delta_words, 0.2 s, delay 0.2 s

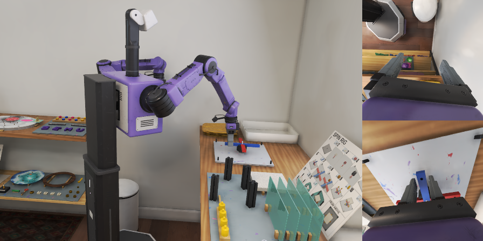R 300 602 1616, 7 100 0, 7 0 100, 32. L -127 433 1941, 0 100 0, 21 0 98, 94. Base. Camera 666, 1 29 96, 100 -5 0

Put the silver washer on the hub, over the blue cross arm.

R up 34 near 12 tipaway 0 L right 0 B500500500
